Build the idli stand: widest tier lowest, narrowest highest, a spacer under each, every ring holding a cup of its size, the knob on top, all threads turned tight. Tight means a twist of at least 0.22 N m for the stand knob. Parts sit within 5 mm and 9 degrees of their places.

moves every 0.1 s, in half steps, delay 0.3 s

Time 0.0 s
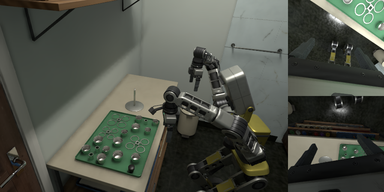C531 R583644519500600500502500400110e623623568 L533662428500600500498500600110e597628403

hold
R500496500 L500496500
R500486500e500488500 L500488500e500488500
R500474500e500472500 L500474500e500472498
R500464500e500460502 L500462500e500460498
R500454500e500456500 L500454500e500456502
R500444500e500452494 L500444500e498456506
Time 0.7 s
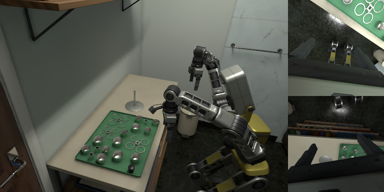C531 R583641519500600500502500400110e623621568 L533659428500600500498500600110e597626403

R500448500e500454496 L500448500e498456504
R500456500e500458500 L500456500e500458500
R500460500e500460502 L500460500e500458500
R500458500e500458500 L500458500e500458500
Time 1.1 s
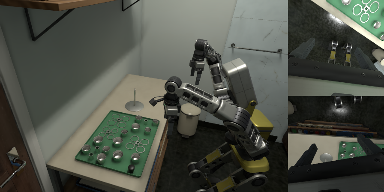C531 R583630519500600500502500400110e623611568 L533648428500600500498500600110e597616404

R500458500e500458500 L500458500e500458500
R500460500e500458500 L500458500e500458500
R500460500e500458500 L500460500e500458500
R500458500e500458500 L500458500e500458500
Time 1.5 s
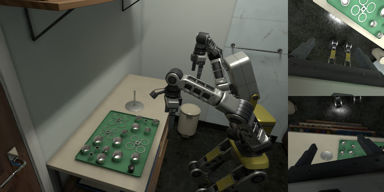C531 R583621519500600500502500400110e623602568 L533639428500600500498500600110e597607404

R500458500e500458500 L500458500e500458500
R500458500e500458500 L500460500e500458500
R500460500e500460502 L500462500e500458498
R500464500e500460504 L500464500e502458496
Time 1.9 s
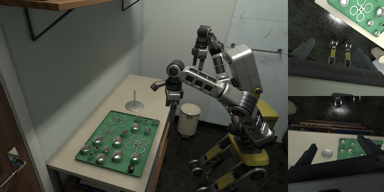C531 R583612519500600500502500400110e623593568 L533630428500600500498500600110e597598404

R500474500e500464506 L500472500e502460494
R500486500e500478504 L500486500e502476496
hold
hold
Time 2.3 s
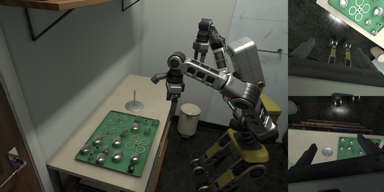C531 R583604519500600500502500400110e623584568 L533622428500600500498500600110e597589404

hold
L500498500
hold
B504500504
B515500514
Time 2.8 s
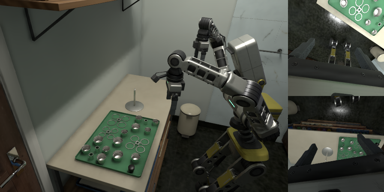C531 R583604519500600500502500400110e623584568 L533622428500600500498500600110e597589403

B530501529
R492502496 L494504496 B544502542
B554502551
B559503555
B560503556
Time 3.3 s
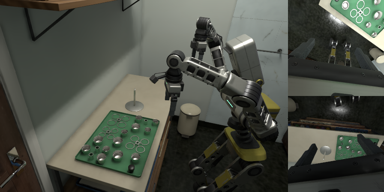C531 R573604515499600500508500400110e605584565 L528622421500600500492500600110e592589398

B556503553
B548502546
B536501535
B521501521
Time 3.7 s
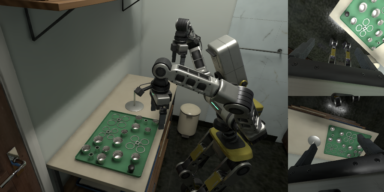C531 R542604497500600500524500403110e565583553 L513622398500600500476500597110e580589386

B507500508
R505498505
L503496505
hold
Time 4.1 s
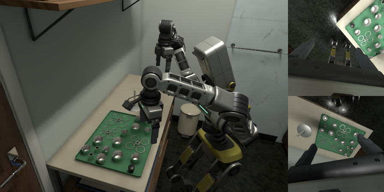C531 R526604486500600500532500405110e549583545 L507623384501600500467500595110e576589380

hold
R500500498
L500500500
hold
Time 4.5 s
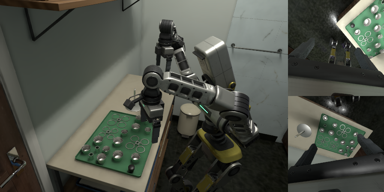C531 R527604487500600500532500405110e550584546 L508622385500600500468500595110e576589381

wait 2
E496501
E476504
E446509
E416514
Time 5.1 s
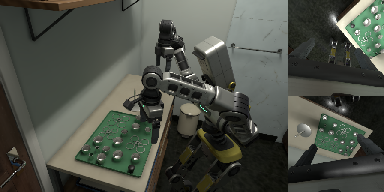C531 R527604487500600500532500405110e550584546 L508622385500600500468500595110e576589381

E402517
E409516
E437511
hold
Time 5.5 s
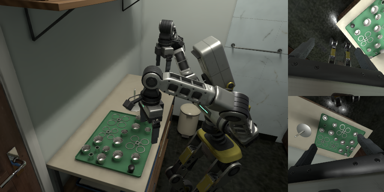C531 R527604487500600500532500405110e550584546 L507622385500600500468500595110e576589381

hold
hold
hold
hold
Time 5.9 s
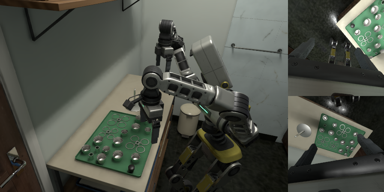C531 R527604487500600500532500405110e550584546 L507622385500600500468500595110e576589381

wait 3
R496502501500504500500
R492506500501510502500
R485510500499518502500e493506504
R482514501499524502500e487510506
R476518503499528504500e485510506
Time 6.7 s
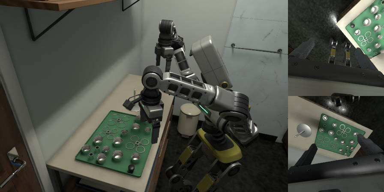C531 R527604487500600500530500405110e550584546 L508622385500600500468500595110e576589381

R471520502500534506500e487510506
R469524502498540507500e486514508
R466528503495546505500e482516509
R461530502496550507500e482518509
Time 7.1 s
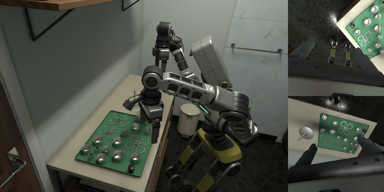C531 R522607487497600500512500401110e547586547 L507622385500600500468500595110e576589381

R457532503496554507500e480518510
R455534504494558510500e478522512
R454538504492562510500e479524514
R452540505489564511500e480526516
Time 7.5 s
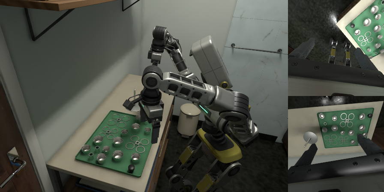C531 R515613487492600499477497403110e543589549 L507622385500600500468500595110e576589381

R452542505487566512500e480528516
R452542507487568512500e481528515
R452544507485570512500e481530515
R452544507482570511500e481530515
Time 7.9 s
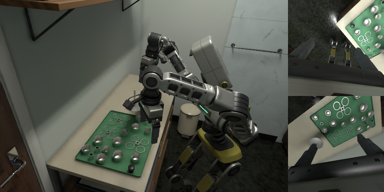C531 R504622489483599498437488423110e538595552 L507622385500600500468500595110e576589381

R452544507478570512500e484532517
R455544508477568513500e486532518
R458542507477568513500e486534518
R460540507475566513500e486534516
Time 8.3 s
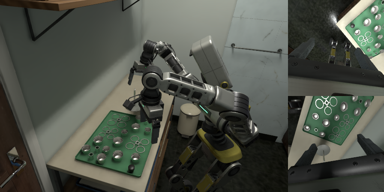C531 R494631490474597498409475466110e535601555 L507622385500600500468500595110e576589381

R462540506472564512500e488534516
R464538506470562512500e492532517
R469536507470560510500e494530514
R471534506470556510500e496528516
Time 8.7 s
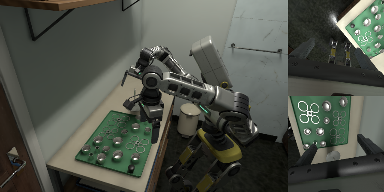C531 R485640492463593496408464518110e532608559 L507622385500600500468500595110e576589381

R474530505470552510500e495528514
R476528504469550508500e495528514
R480526503471546508500
R482524503471540508500
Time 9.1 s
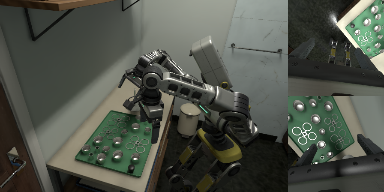C531 R478648493453588494429467562110e531615562 L507622385500600500468500595110e576589381

R486522502472536506500
R488518503474532505500
R490514501478528504500
R490512503480524503500
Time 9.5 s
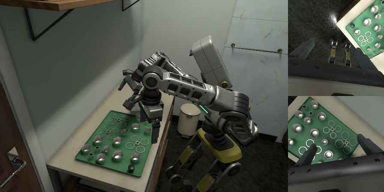C531 R474653494446584491454480587110e530619565 L507622385500600500468500595110e576588381

R492512502482520503500
R496510501487516504500
R496506501490512503500
R498504501494506502500
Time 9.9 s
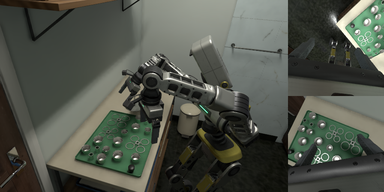C531 R472656494442580489473494596110e531622567 L508622385500600500468500595110e576588381

hold
R500500500500502500500
hold
hold
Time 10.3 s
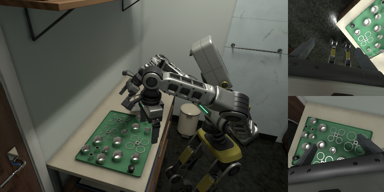C531 R471658494439579488481500598110e531623567 L507622385500600500468500595110e576588381

hold
R485504477498498499500
R470510452
R457530433499494498500
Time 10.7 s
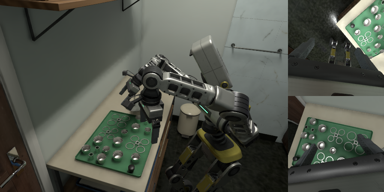C531 R471658494439579489481500598110e531623567 L507622385500600500468500595110e576588381

R450552425501490498489
R450566423501488498500
R450570423501486496460
R452570422501486496460
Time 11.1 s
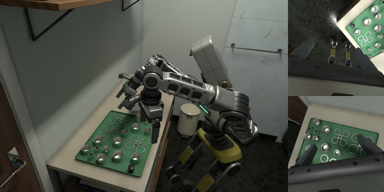C531 R464662484441580486478501598110e522621556 L508622385500600500468500595110e576588381

R452572424501484496464
R453574426501484498500
R453576428501486498500
R454578430501486498500
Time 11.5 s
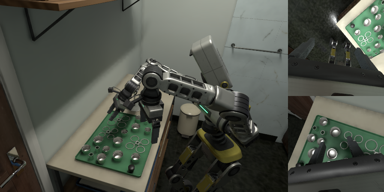C531 R454677467445582482469500595045e513626540 L507622385500600500468500595110e576588381

R457576435499488498500
R467566449499490498500
R478550467500492500500
R489526484500496500500
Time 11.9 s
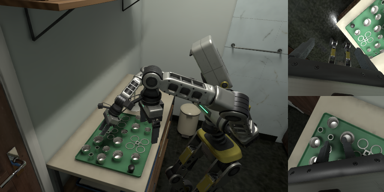C531 R444693452450584477459500591034e507635524 L507622385500600500468500595110e576588381

R495508495
hold
hold
R500518500
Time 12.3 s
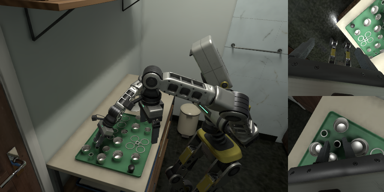C531 R440702445452584475455501589034e506640518 L507622385500600500468500595110e576588381

R500536500
R502546499
R500542500e501512489
R500532500e498508492
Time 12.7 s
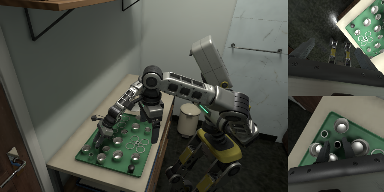C531 R440703445452584475455501589034e506641517 L508622385500600500468500595110e576588381

R500518500
R502510499
R500504500
R500502500
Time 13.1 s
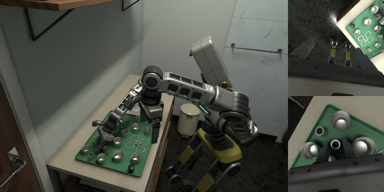C531 R440712445452584475455501589034e506645516 L507622385500600500468500595110e576589381

R500500500500500500479
R500500500
hold
hold
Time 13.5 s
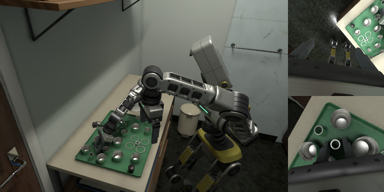C531 R440713445452584475455501589032e506645516 L507622385500600500468500595110e576589381

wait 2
R500476500
R501450504
R508430521
R518428543500496500500
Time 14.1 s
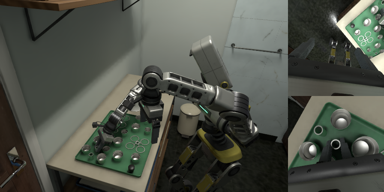C531 R440712445452584475455501589023e506644516 L507622385500600500468500595110e576589381

R525436570500494500500
R532450585502494499500
R536458592502494499500
R538462593499494498500
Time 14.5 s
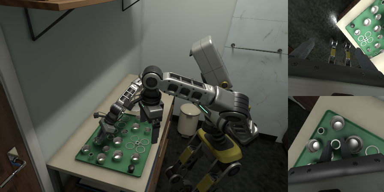C531 R443697454452584474453501588023e507636528 L507622385500600500468500595110e576589381

R539464595499494498500
R537466596500492500500e553492595
R537468596500492500500e557496588
R537470596502492499500
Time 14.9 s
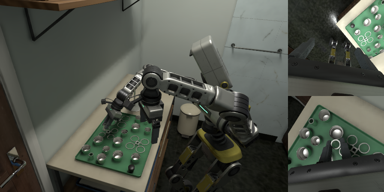C531 R451689474453584472450501586023e515633550 L507622385500600500468500595110e576589381

R537470596502492499500
R537472598499492498500
R539472597499492498500
R539472597500490500500
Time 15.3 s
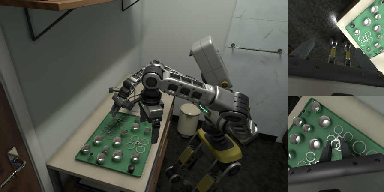C531 R459682494454584470445500583023e528633568 L507622385500600500468500595110e576589381

R537474598502490499500
R537476598502492499500
R537478598500492500500
R538478600500492500500
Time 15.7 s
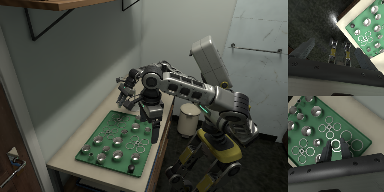C531 R467676514457584467439500579023e545640580 L508622385500600500468500595110e576589381

R538478600499494498500
R538480600501494498500e556538514
R538484600502492499500
R537488598500492500500
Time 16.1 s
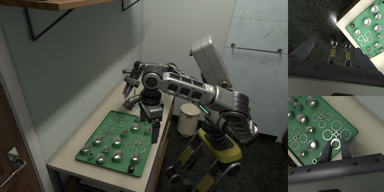C531 R476671535459584464435500576023e559647587 L508622385500600500468500595110e576589381

R537494598500494500500
R534500594500496500500
R528512573502496499500
R517522547
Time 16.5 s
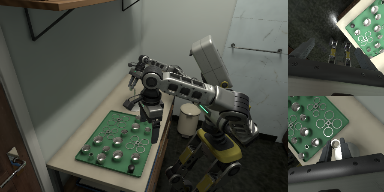C531 R484668556460584462431500572023e569654588 L507622385500600500468500595110e576588381

R508518523
R502506508499500498500
hold
hold
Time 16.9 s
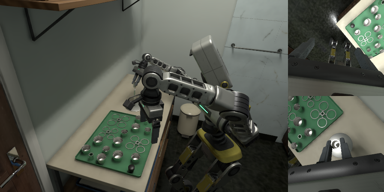C531 R488671568461584462430500571023e575657588 L507622385500600500468500595110e576588381

R501506496
R502514493501500502500
R503520495
R501524498e506512498
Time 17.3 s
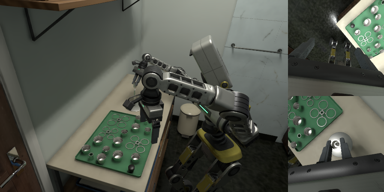C531 R488672567462584461430501571023e574657588 L507622385500600500468500595110e576588381

R499526498
R500528500
R500540500
R500554500
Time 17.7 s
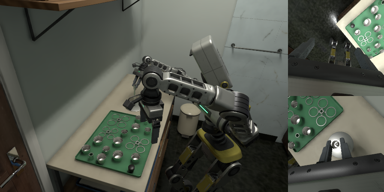C531 R488677567461584462430500571023e576659588 L507622385500600500468500595110e576589381

R500564500e516514498
R502568499e513518496
R500570500
R501572502
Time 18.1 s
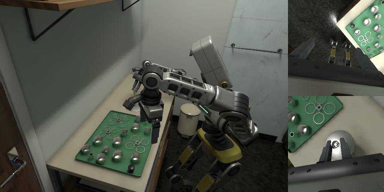C531 R488688567461584462430500571023e579660588 L507622385500600500468500595110e576589381

R501572502
R500568500e508508498
R500558500e501510498
R500544500e499508498
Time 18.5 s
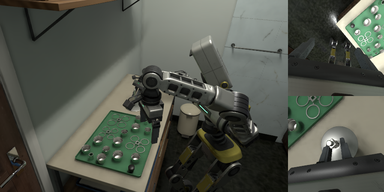C531 R488703567461584461429500571023e582662588 L507622385500600500468500595110e576589381

R500526500
R500510500500500500514
hold
hold
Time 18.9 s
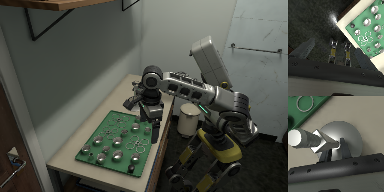C531 R488713567461584461430500571023e582664587 L507622385500600500468500595110e576589381

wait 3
R511478509
R520454519
R529432529e524502497
R534418534500502500500e524502497
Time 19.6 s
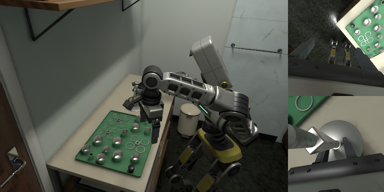C531 R489713567462584461429500571037e583664587 L507622385500600500468500595110e576589381

R534410534500510500500e522500498
R531406529499518498500e518498499
R523402515501524498500
R509404495501528498500
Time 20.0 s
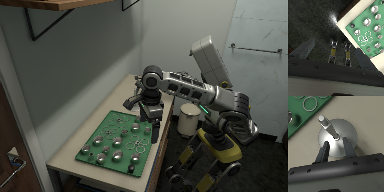C531 R495697573461584462431500572037e588664587 L507622385500600500468500595110e576589381

R486420462501530498500
R466442437499530498500e463480508
R453470420500532500500e452478507
R446492415500534500503e443472505
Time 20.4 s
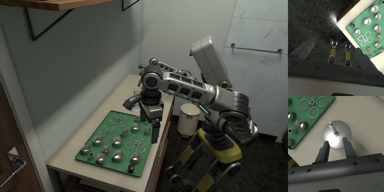C531 R499677575455584471445500584037e588660588 L508622385500600500468500595110e576589381

R445510413499534498500
R444520416499534498500
R444528418499536498500
R447534421499536498500
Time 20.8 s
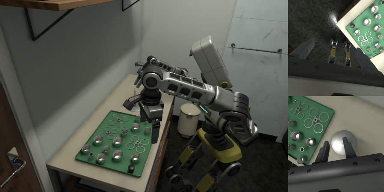C531 R488671558450585482467500594040e576654589 L508622385500600500468500595110e576589381

R448540423499534498500
R448548425500534500500
R451556428500532500500
R455562434498530499500
